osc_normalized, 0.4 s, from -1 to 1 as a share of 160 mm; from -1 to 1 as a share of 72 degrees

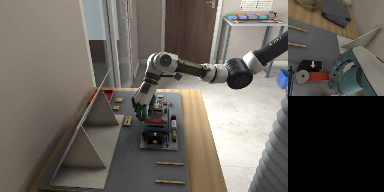R 584 -288 954, -1 0 -100, 73 68 0, 19, tips 15 29 125, 24 63 126, 6 63 125, -10 40 66, -21 39 60. Base. Camera 728 378 1466, -17 -84 -52, -98 21 -2

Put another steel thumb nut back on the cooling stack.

[0.000, 0.003, 0.002, 0.001, 0.004, -0.499, 0.98, 0.008, 0.070, -0.023, -0.004, -0.034, -0.011, 0.000, -0.026, -0.014, 0.001, 0.000, -0.028, 0.002, 0.000, -0.020, 0.000, 0.000, 0.000]
